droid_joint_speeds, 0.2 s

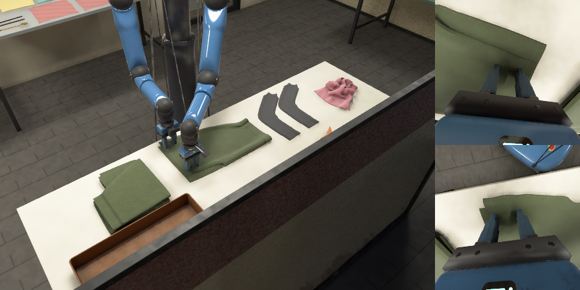R joints -31 10 89 0 -99 -9, 437 1 17, 0 1 -100, -64 76 0, 40. L joints -11 26 66 0 -91 -129, 581 121 17, 0 0 -100, 65 -76 0, 36. Torso joints 715. Base. Camera 1723 284 1246, -72 -3 -69, -4 100 0

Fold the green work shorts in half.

[-0.02, -0.01, 0.01, -0.01, 0.02, -0.02, 0.67, 0.01, -0.04, 0.06, -0.01, 0.01, -0.01, 0.67, 0.000, 0.000, 0.000, 0.00]
